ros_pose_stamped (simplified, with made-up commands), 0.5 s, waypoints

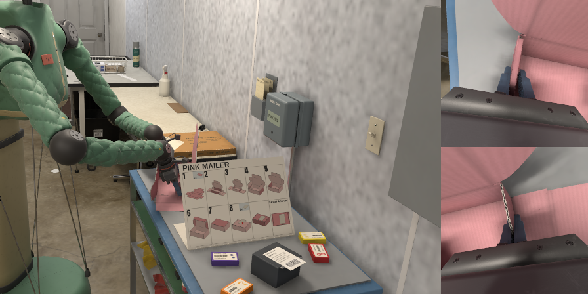R 739 -60 26, 41 10 -91, 23 -97 0, 3. L 682 154 45, 56 15 -81, 22 -98 -3, 17. Base. Camera 1148 -1909 893, -12 94 -33, 99 15 6
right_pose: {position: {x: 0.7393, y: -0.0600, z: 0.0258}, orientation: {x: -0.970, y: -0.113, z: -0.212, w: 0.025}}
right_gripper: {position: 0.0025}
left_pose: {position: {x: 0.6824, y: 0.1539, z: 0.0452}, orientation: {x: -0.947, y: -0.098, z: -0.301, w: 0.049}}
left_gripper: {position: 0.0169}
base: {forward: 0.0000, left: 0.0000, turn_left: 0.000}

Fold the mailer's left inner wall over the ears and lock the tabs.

right_pose: {position: {x: 0.7389, y: -0.0609, z: 0.0187}, orientation: {x: -0.971, y: -0.113, z: -0.209, w: 0.024}}
right_gripper: {position: 0.0002}
left_pose: {position: {x: 0.6825, y: 0.1584, z: 0.0368}, orientation: {x: -0.948, y: -0.098, z: -0.295, w: 0.066}}
left_gripper: {position: 0.0000}
base: {forward: 0.0000, left: -0.0001, turn_left: 0.000}
